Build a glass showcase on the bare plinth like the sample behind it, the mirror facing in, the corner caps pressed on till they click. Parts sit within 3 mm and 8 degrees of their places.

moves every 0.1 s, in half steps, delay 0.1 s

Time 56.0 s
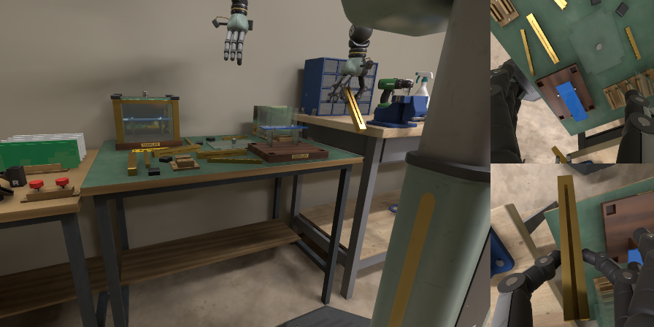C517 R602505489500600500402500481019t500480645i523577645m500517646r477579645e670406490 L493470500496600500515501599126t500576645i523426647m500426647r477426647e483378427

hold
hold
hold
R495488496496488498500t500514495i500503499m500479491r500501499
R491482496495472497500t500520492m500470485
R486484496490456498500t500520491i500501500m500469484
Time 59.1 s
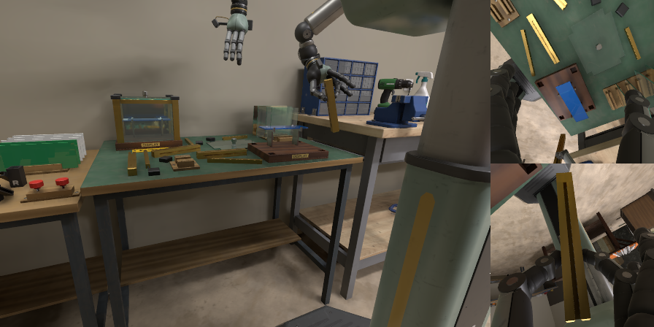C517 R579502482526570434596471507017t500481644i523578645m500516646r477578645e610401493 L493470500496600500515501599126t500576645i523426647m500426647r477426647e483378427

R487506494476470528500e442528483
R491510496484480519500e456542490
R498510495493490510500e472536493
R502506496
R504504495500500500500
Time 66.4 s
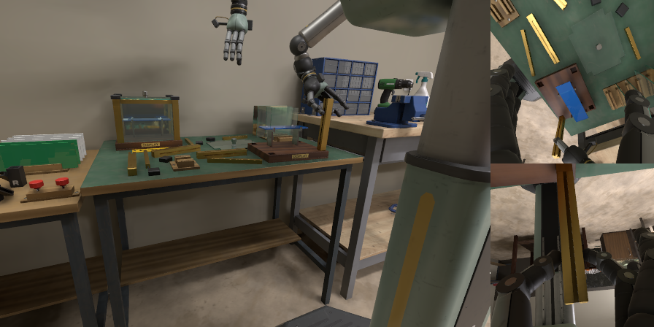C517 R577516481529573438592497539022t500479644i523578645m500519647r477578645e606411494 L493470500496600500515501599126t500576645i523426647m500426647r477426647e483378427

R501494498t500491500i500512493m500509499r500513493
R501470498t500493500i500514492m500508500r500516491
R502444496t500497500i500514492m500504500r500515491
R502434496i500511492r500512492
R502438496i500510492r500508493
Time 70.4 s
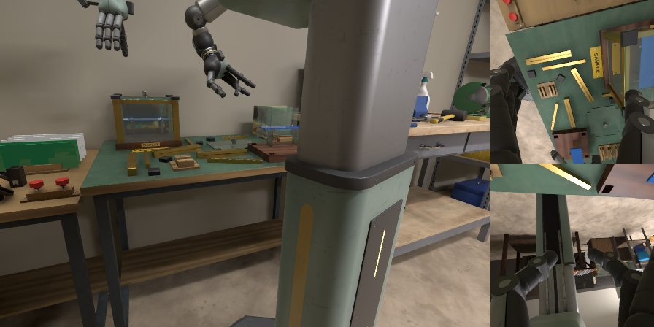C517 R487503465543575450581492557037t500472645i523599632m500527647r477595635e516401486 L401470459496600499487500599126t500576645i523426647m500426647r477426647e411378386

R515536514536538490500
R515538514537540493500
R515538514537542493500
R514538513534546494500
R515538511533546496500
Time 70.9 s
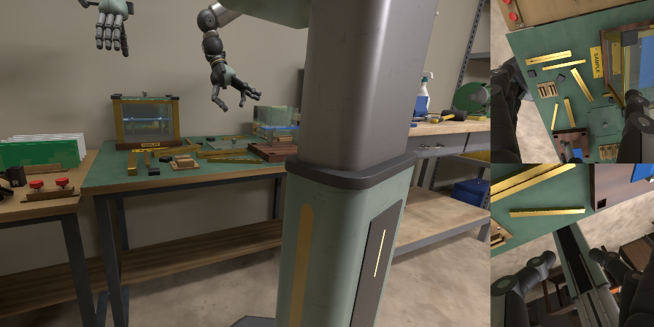C517 R491513469533587462594472517040t500471645i523599632m500528647r477595635e528407493 L401470459496600499487501599126t500576645i523426647m500426647r477426647e411378386

R515538514533548496500
R515538514532548498500
R514538513529548500500
R514540513528550502500
R515538514528552502500
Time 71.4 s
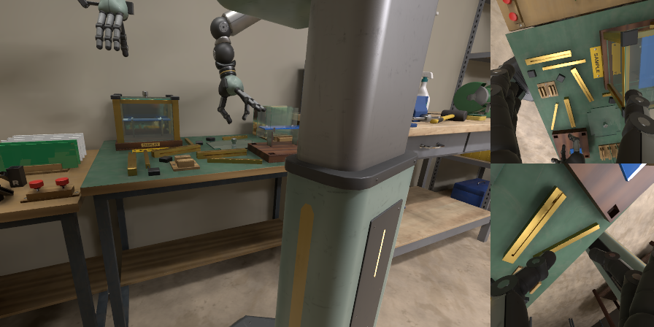C517 R494525474520595476590472465040t500471645i523599632m500528647r477595635e539414498 L401470459496600499487501599126t500576645i523426647m500426647r477426647e411378386

R515538511527550504500e530522507
R514540513523550507500e531522506
R514542513523552508500
R514542513522552510500
R514540513520550509500
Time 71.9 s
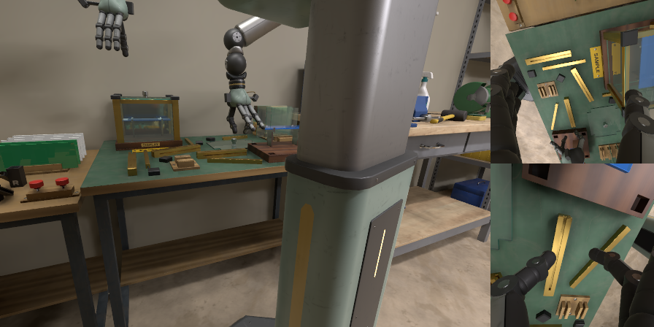C517 R498536479507599492562489423040t500471645i523599632m500528647r477595635e549420500 L401470459496600499487501599126t500576645i523426647m500426647r477426647e411378386

R511538510514540509500
R506532505508524506500
R504520502505512503500
R501506498502504501500
hold
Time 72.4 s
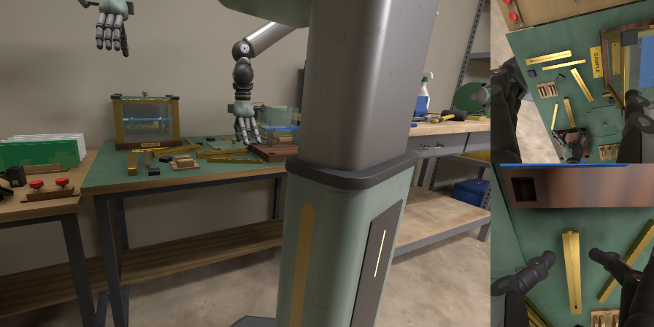C517 R499545481500600500540500408040t500471645i523599632m500528647r477595635e555428500 L401470459496600499487501599126t500576645i523426647m500426647r477426647e411378386

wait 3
R499498497
R497496496
hold
R499498497
hold
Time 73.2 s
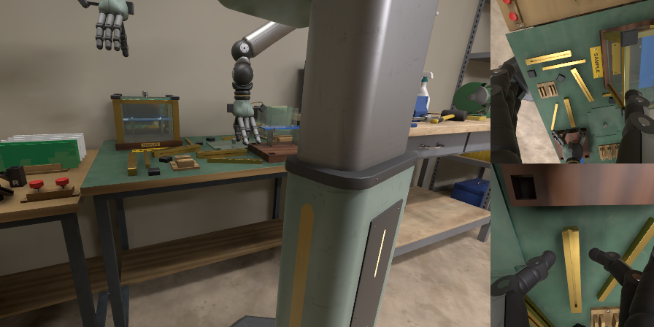C517 R499544481500600500540500408040t500471645i523599632m500528647r477595635e555428500 L401470459496600499487501599126t500576645i523426647m500426647r477426647e411378386

hold
R503514504500502500500
R506528507
R507532503500502500500
R503530499
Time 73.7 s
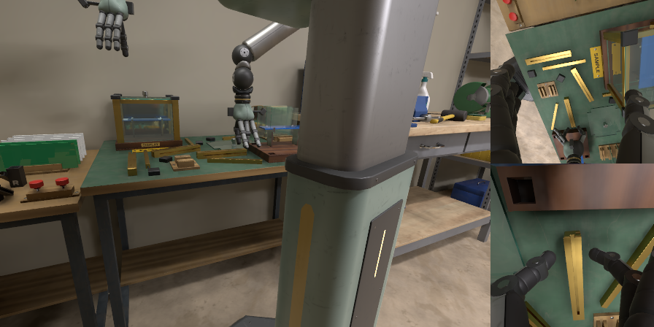C517 R500549482501600500539500408040t500471645i523599632m500528647r477595635e554430500 L401470459496600499487501599126t500576645i523426647m500426647r477426647e411378386

R502528496e486514498
R501524498
R499514497
hold
hold
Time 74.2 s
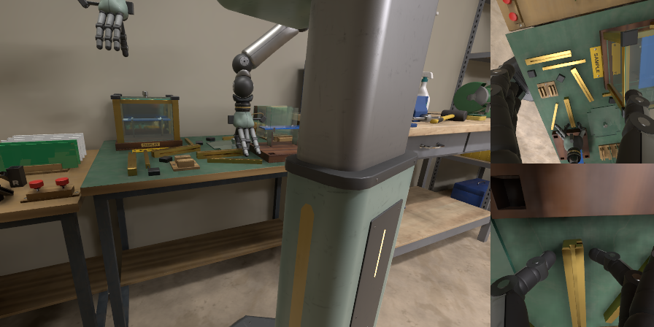C517 R500555482500600500539500408040t500471645i523599632m500528647r477595635e552433499 L401470459496600499487501599126t500576645i523426647m500426647r477426647e411378386

R501498498
Rt500501500m500498500r500507494
R501500498t500504500m500495500
hold
R501500498t500504500m500495500
Rt500504500m500495500
Rt500504500m500495500
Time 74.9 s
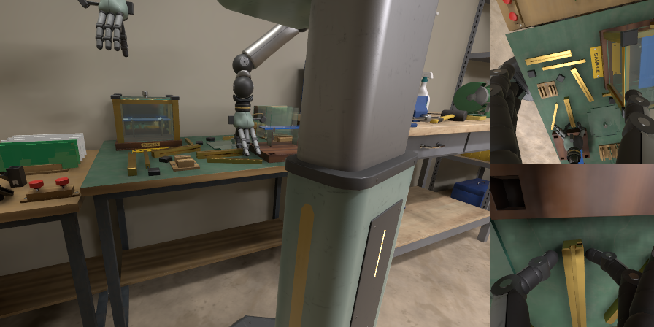C517 R500555482500600500539500408032t500474645i523599632m500523647r477600632e552433499 L401470459496600499487501599126t500576645i523426647m500426647r477426647e411378386

Rt500504500m500495500
Rt500504500m500495500
Rt500504500m500495500
R499494497t500499501m500499500
R494472495t500502499m500495498
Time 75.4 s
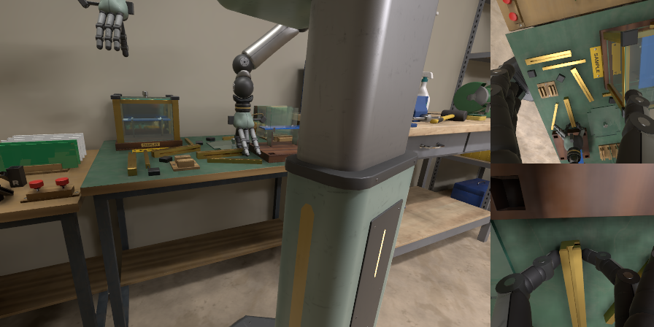C517 R500555482500600500539500408021t500479645i523599632m500518647r477600631e552434499 L401470459496600499487501599126t500576645i523426647m500426647r477426647e411378386

R487446494t500506498i500499500m500490496r500499501
R480426491t500509497i500496503m500487495r500495504
R476418486500500500500i500494504r500493506
R467416485i500496503r500492506
R459422483i500498502m500488496r500493505e469454501
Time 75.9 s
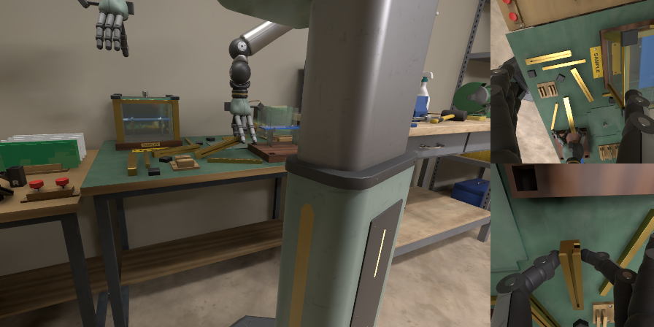C517 R496541481500600500539500408019t500479645i523592638m500516646r477596635e553426500 L401470459496600499487501599126t500576645i523426647m500426647r477426647e411378386

R450428479r500495504
R443434475r500495503
R438442473
R434448471t500508497i500498501r500499500
R430458469
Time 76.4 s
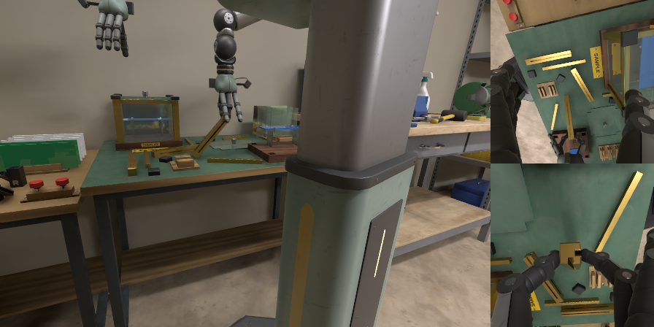C517 R482522475500600500539500408019t500479645i523590639m500516646r477585642e542416498 L401470459496600499487501599126t500576645i523426647m500426647r477426647e411378386

R427462467i500497502
R427458467i500496502e431478474
R434454471502500501500e440472473
R447450477e449456472
R464454483i500497501e464454474
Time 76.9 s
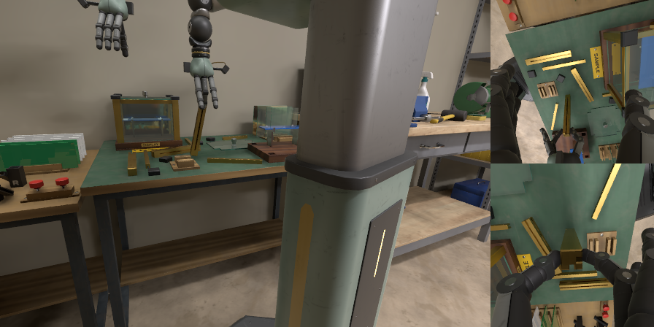C517 R462510467500600500539500408019t500480644i523584642m500516646r477583644e524410492 L401470459496600499487501599126t500576645i523426647m500426647r477426647e411378386

R482472491e481474484
Ri500496502
R503498499i500496502
hold
hold
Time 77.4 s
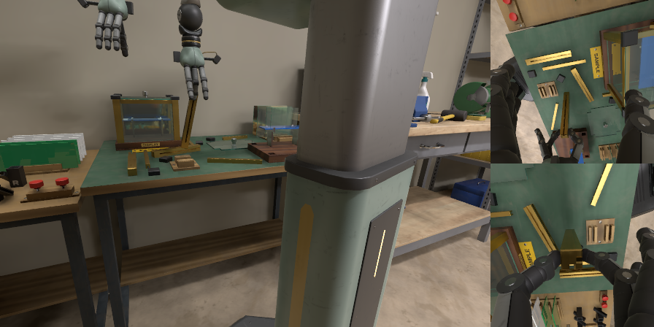C517 R457504464500600500539500408019t500480644i523580644m500516646r477583644e520403488 L401470459496600499487501599126t500576645i523426647m500426647r477426647e411378386

hold
hold
hold
R503498499
hold
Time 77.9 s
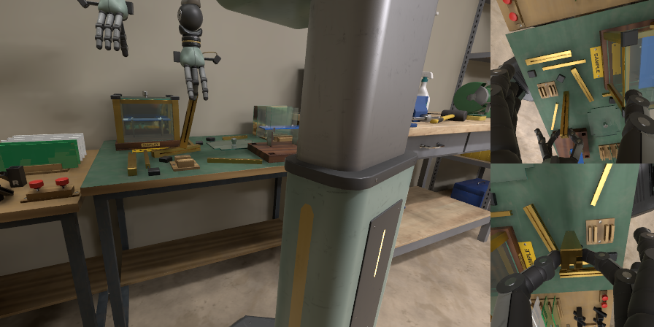C517 R457504464500600500539500408019t500480644i523578645m500516646r477583644e520403489 L401470459496600499487501599126t500576645i523426647m500426647r477426647e411378386

hold
hold
R522498510502484501500t500513495i500502499m500480491r500507496
R544496523506466501500t500519492m500471485
R563494534511452501500t500520492i500501499m500470485
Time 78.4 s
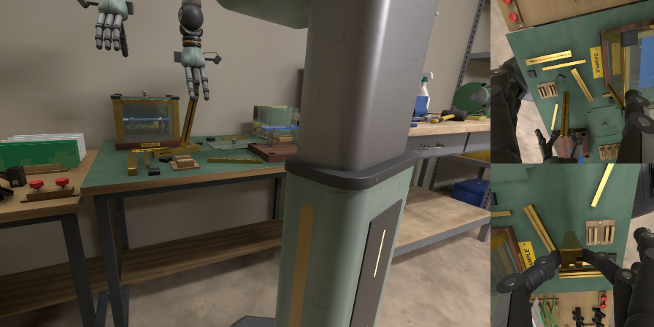C517 R458505465500600501543501410018t500480644i523578645m500516646r477584643e521403489 L401470459496600499487501599126t500576645i523426647m500426647r477426647e411378386

R571494541511444501500i500499500m500470485r500503498
R574492544512440499500
R573492541512440497500e565476513
R573492541513440495500e566478511
R573492541512442494500e568486510
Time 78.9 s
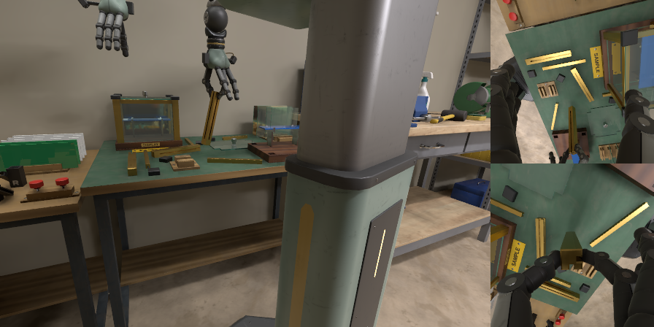C517 R477503477497599511582509443017t500480644i523578645m500515646r477587641e538397494 L401470459496600499487501599126t500576645i523426647m500426647r477426647e411378386

R573494541512442493500e572486507
R573494541512442493500
R572494539513442491500e579508506
R572494539514442489500e585522507
R571494541514442489500
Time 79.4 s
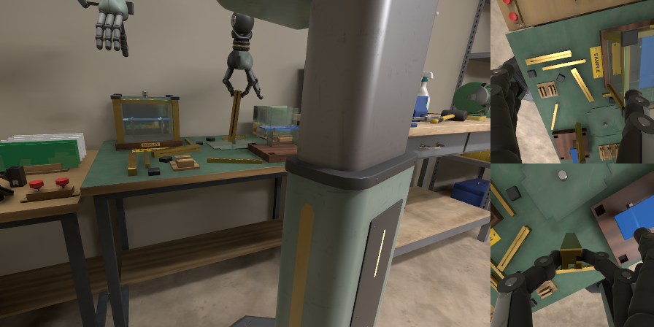C517 R496502489494598521600507496017t500480644i523578645m500515646r477587641e560395496 L401470459496600499487501599126t500576645i523426647m500426647r477426647e411378386

R566496538514446489500
R551502528511460490500
R534508516508474493500
R514506507504486495500e515520501
R503504499e503522504
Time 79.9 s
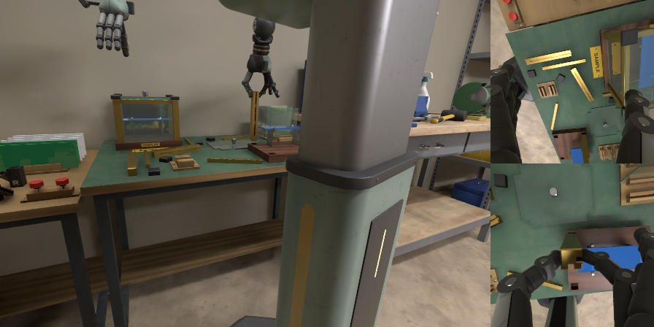C517 R512503499492595529592496538017t500480644i523578645m500515646r477587641e579400496 L401470459496600499487501599126t500576645i523426647m500426647r477426647e411378386

R499504497e498516504
R499504497e496508503
hold
hold
hold
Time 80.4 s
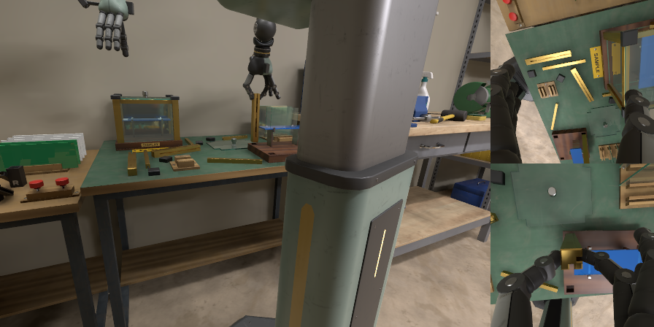C517 R513504500493595529591495540017t500480644i523578645m500515646r477587641e581403496 L401470459496600499487501599126t500576645i523426647m500426647r477426647e411378386

hold
hold
hold
R497496496
hold
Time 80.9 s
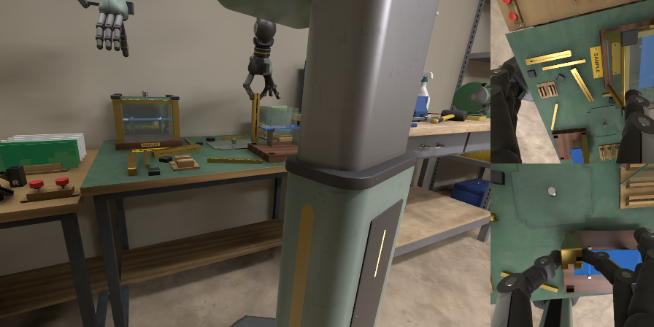C517 R513504500493595529592495540017t500480644i523578645m500515646r477587641e580403496 L401470459496600499487501599126t500576645i523426647m500426647r477426647e411378386

hold
hold
R500500496
R501502494
R501504494500502500500
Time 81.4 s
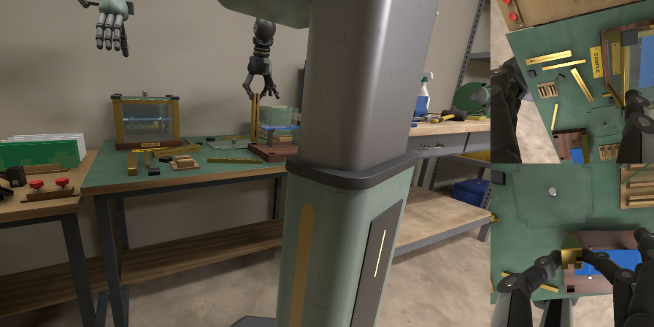C517 R512504499493595529592495540017t500480644i523578645m500515646r477587641e580403496 L401470459496600499487501599126t500576645i523426647m500426647r477426647e411378386

hold
R498500495
R498500495
R500504496
R502508496
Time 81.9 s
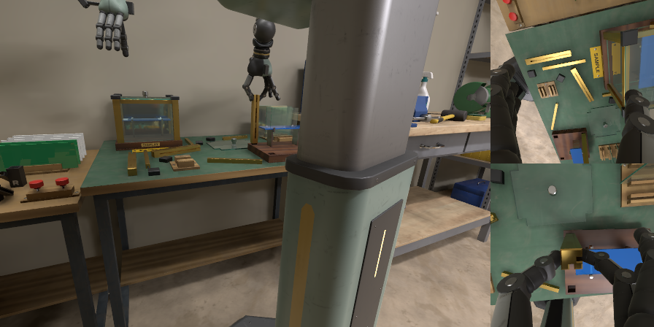C517 R512505499493595529592495539017t500480644i523578645m500515646r477587641e579403497 L401470459496600499487501599126t500576645i523426647m500426647r477426647e411378386

R501510498
R499508497
R500504496
hold
hold
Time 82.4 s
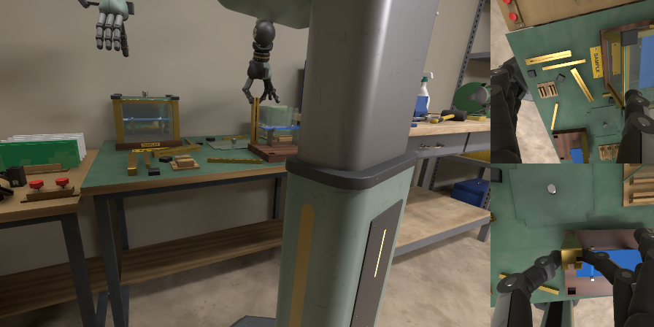C517 R512508499493595529592495539017t500480644i523578645m500515646r477587641e578405497 L401470459496600499487501599126t500576645i523426647m500426647r477426647e411378386

hold
R500504500500502500500
R501512503497504501500
R502518501
R501518498
R499512497
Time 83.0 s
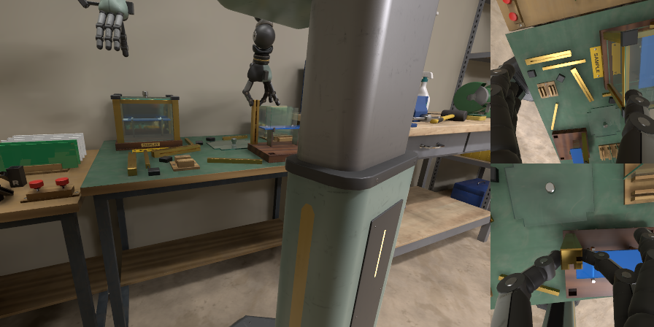C517 R512511499493596528593496538017t500480644i523578645m500515646r477587641e579406497 L401470459496600499487501599126t500576645i523426647m500426647r477426647e411378386

R500504496
hold
hold
R501502498t500515495m500477490r500501499 L509500482500480500500
Rt500505498m500492497r500501500 L519500465503460499500
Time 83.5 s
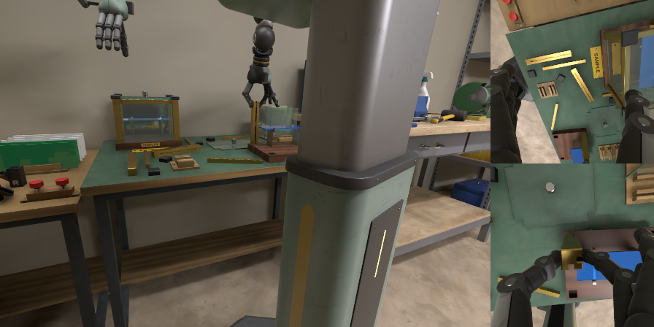C517 R512512499493596528593496538017t500481644i523578645m500516646r477587641e578407497 L401470459496600499487501599126t500576645i523426647m500426647r477426647e411378386

R502500496t500499500m500500501 L524502454503446499500
Rm500501500r500501499 L527502448503438499500
R500500496t500499500 L529504448503434499500
Rt500499500m500500499r500499501 L529502448503432499500e475506464
Rt500497500m500502499r500498502 L529502448501432498500e486492465
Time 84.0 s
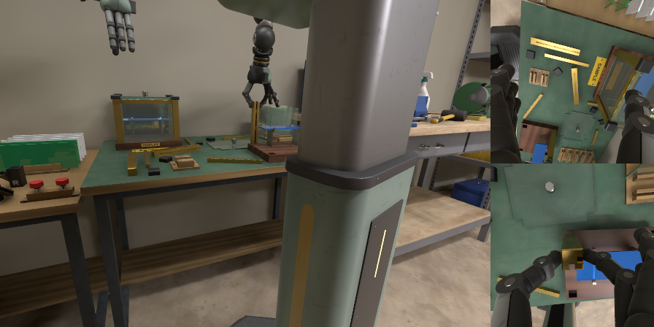C517 R512512499493596528593496538022t500479644i523578645m500518647r477587641e578407497 L408471448496600500440498580126t500576645i523426647m500426647r477426647e403380376

R501492498t500492500i500508496m500508499r500505497 L532502447501430498500e486492465
R500466496500504500500t500488501i500516491m500513500r500509494 L533504445501430498500e481504466
R496442494501510503500t500487501i500516490m500513501r500511492 L529504448501432498500e481508466
R490446484496532509500t500487501i500515490m500512501r500507495 L528504447501432498500e489496466
R485462475491556514500t500490500m500509500 L530502446501432498500e491494467
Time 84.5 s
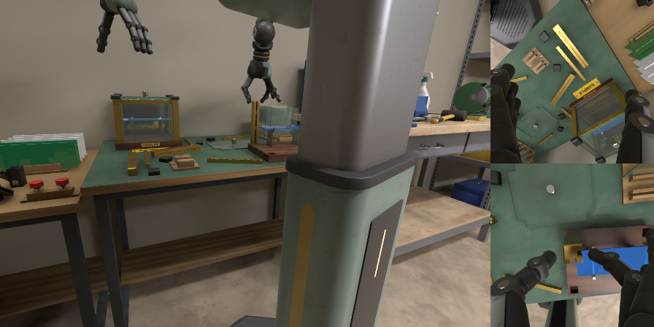C517 R512506499493596528594497534042t500469645i523591638m500529646r477593637e579404497 L416473434498600499404498528126t500576645i523426647m500426647r477426647e398380365

R486472473490566515500t500494500i500507495r500504496 L529502448501432498500e487502467
R484474473490568515500i500504497r500505495 L529504448501430498500e484510468
R482474472490568513500t500499500r500506495 L529504448501430498500e486512469
R482474472490568513500 L529504448499434497500e487512472
R484474473490568513500e477474498 L525502457499444497500e489510477
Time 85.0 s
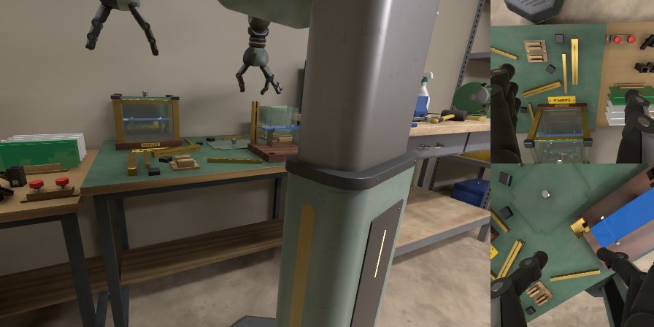C517 R508497492495597523597511476060t500460645i523602630m500538646r477601631e575399497 L424474420499600500407499464126t500576645i523426647m500426647r477426647e395380355

R484474473490568513500e476470495 L521502466501456498500e493508483
R484474473490568511500 L511500481500476500500
R484474473491568509500e476474495 L503500493
R485474475491570509500e474466490
R484472473490570506500e479472492
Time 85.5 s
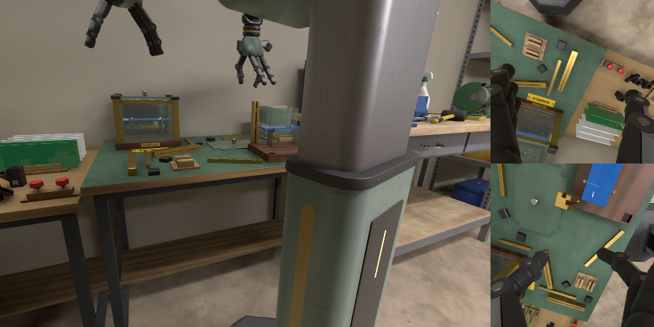C517 R503491485496599516561515422060t500460645i523602630m500538646r477603629e569393495 L428475413499600500423500436126t500576645i523426647m500426647r477426647e393381351

R485474471490568506500e482484496
R484474473492570507500e483482494
R484474473493570506500e481470489
R484472473491570505500e479472488
R484472473492570503500e483482494
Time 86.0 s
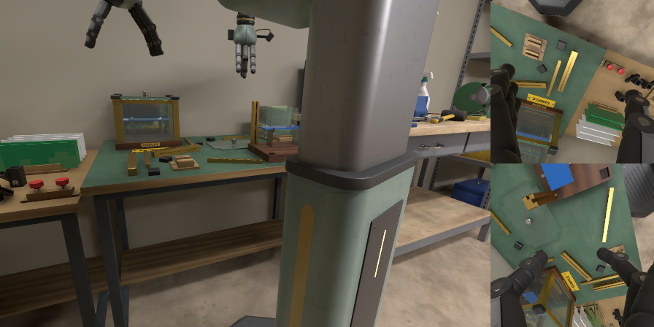C517 R499484477498600509500509400060t500460645i523602630m500538646r477603629e564385493 L428475413500600500423500436126t500576645i523426647m500426647r477426647e393382351

R484474473492568503500e484492497
R484476473493570501500e484494497
R485476475493568501500e484494497
R489478477496558500500e486488493
R492482480496544500500e488476488
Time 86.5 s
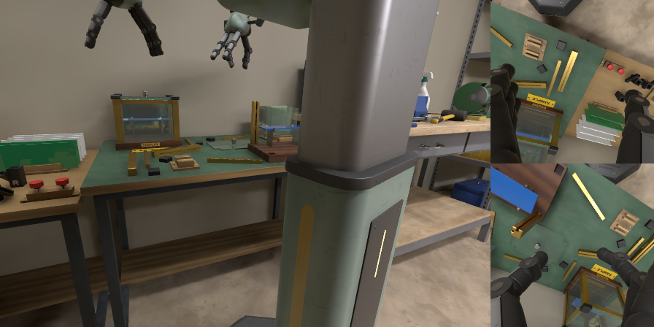C517 R494478471500600502443502418060t500460645i523602630m500538646r477603629e560382491 L428475413500600500423500436126t500576645i523426647m500426647r477426647e393382351

R495490487498526499500e492480489
R499494497500508500500e495492496
hold
hold
hold
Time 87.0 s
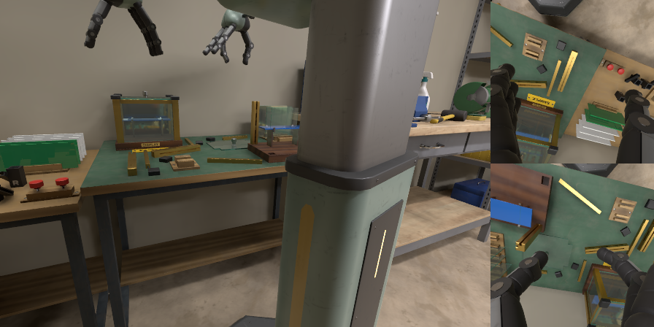C517 R492474468500600500423500436060t500460645i523602630m500538646r477603629e559378489 L428475413500600500423500436126t500576645i523426647m500426647r477426647e393381351

hold
R504500497
hold
hold
R503500499
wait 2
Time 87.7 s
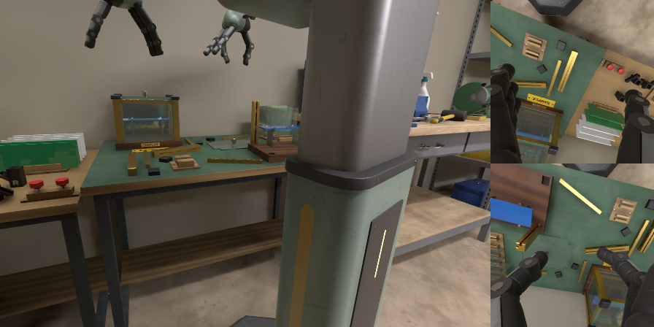C517 R493475468500600500423500436060t500460645i523602630m500538646r477603629e559378489 L428475413500600500423500436126t500576645i523426647m500426647r477426647e393382351

B498499499
B492494495
B483487489
B474480484
B466474479
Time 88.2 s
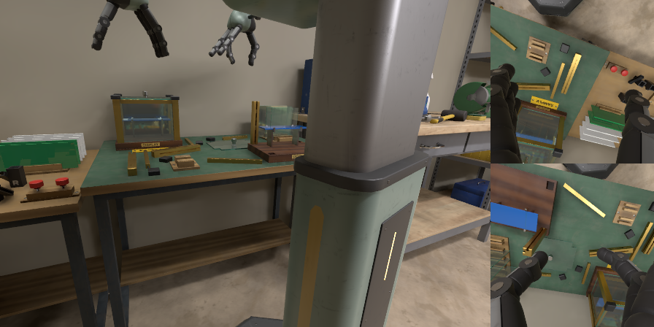C517 R500475467501600500422501437060t500460645i523602630m500538646r477603629e566378488 L433475414500600500422500438126t500576645i523426647m500426647r477426647e397382352

B458468474
B454465471
R501498498 B450462468
B448461467
B449462468
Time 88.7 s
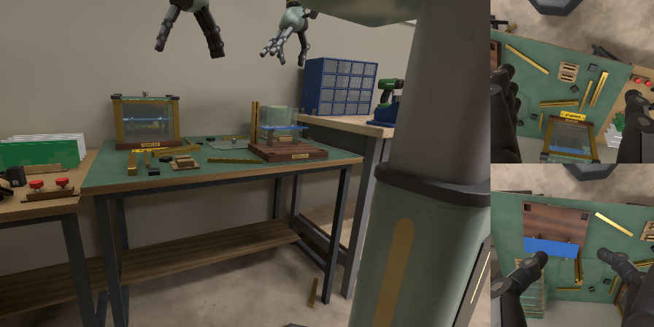C517 R543475462500600500416500446060t500460645i523602630m500538646r477603629e607378476 L471475416500600500416500446126t500576645i523426647m500426647r477426647e425381358

B449462468
B453465470
B456467472
B463472476
B470478480
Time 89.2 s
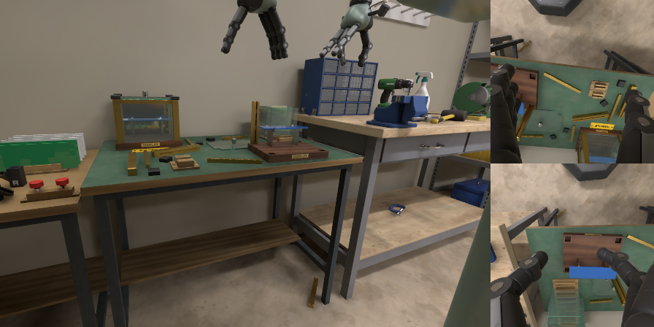C517 R586475451500600500410500456060t500460645i523602630m500538646r477603629e652378457 L510474413499600500410499456126t500576645i523426647m500426647r477426647e458382362

B477484486
B486490492
hold
hold
hold
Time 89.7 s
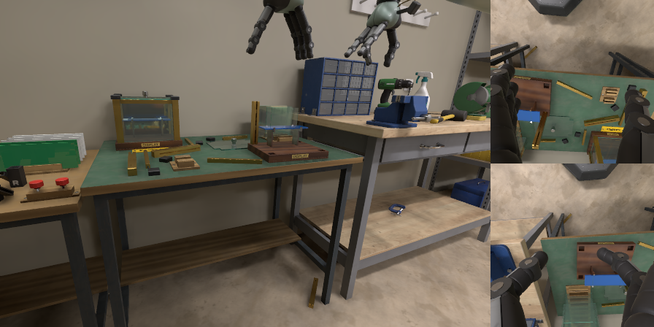C517 R599475446500600500409500460060t500460645i523602630m500538646r477603629e668378448 L521475411499600500408499460126t500576645i523426647m500426647r477426647e471382362

hold
hold
hold
B500504500
R500500500 B500515500
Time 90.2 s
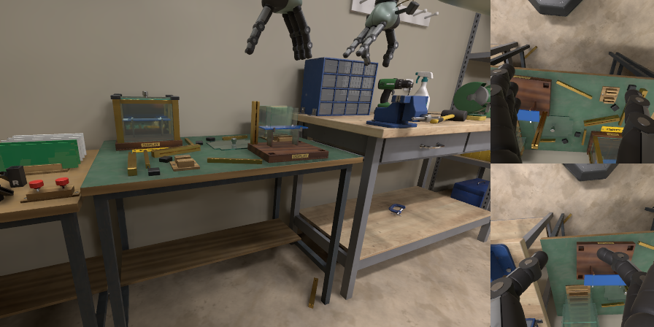C517 R599475446500600500409500460060t500460645i523602630m500538646r477603629e668378448 L521475411499600500408500460126t500576645i523426647m500426647r477426647e470381362

B499530500
B499543501
B498552501
B498556501
B498556501
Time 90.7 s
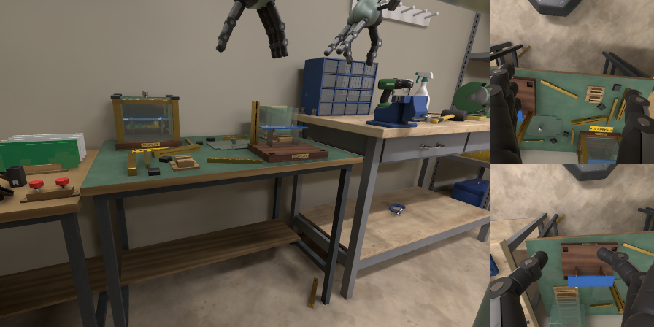C517 R579475437500600500409500459060t500460645i523602630m500538646r477603629e652378441 L501475402500600500409500459126t500576645i523426647m500426647r477426647e454382353

L506498501 B499549501
B499541500
B499528500
B500512500
hold
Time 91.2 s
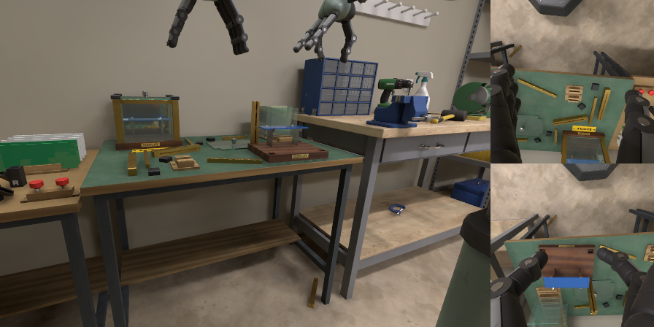C517 R558475427501600500409501459060t500460645i523602630m500538646r477603629e630378430 L480475392500600500409500459126t500576645i523426647m500426647r477426647e432381343

hold
hold
hold
hold
hold
